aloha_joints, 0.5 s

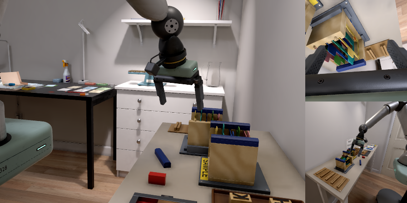R joints 17 26 44 113 -3 31 -43, 501 233 141, 15 36 -92, -92 38 0, 106. Torso joints 488. Base. Camera 571 -494 286, -20 96 -19, 98 21 3
[0.290, 0.446, 0.772, 1.974, -0.046, 0.545, -0.759, 0.97, 0.488, 0.000, 0.000, 0.000]

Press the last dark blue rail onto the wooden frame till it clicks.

[0.337, 0.261, 0.659, 2.299, 0.063, 0.278, -0.520, 0.97, 0.488, 0.000, 0.000, 0.000]
